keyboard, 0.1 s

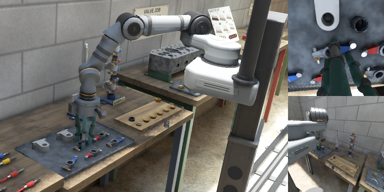R -153 788 1394, -1 100 0, -7 0 100, 39. Base. Camera 812, 4 37 93, 99 -12 0

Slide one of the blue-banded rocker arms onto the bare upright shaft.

> r2 x4
